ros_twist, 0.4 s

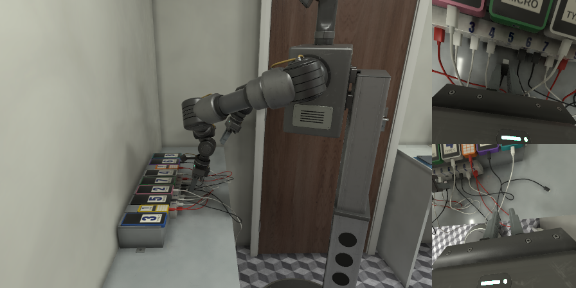R 508 -226 984, 44 25 -86, 50 -87 0, 22. L 538 65 852, 31 15 -94, 42 -91 -1, 15. Base. Camera -43 1133 1502, 37 -86 -34, -92 -40 0

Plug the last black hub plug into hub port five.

right_twist: {linear: {x: 0.000, y: 0.000, z: 0.000}, angular: {x: 0.00, y: 0.00, z: 0.00}}
right_gripper: {position: 0.022}
left_twist: {linear: {x: 0.044, y: 0.020, z: -0.018}, angular: {x: 0.00, y: 0.00, z: 0.00}}
left_gripper: {position: 0.000}
cmd_vel: {linear: {x: 0.000, y: 0.000}, angular: {z: 0.000}}
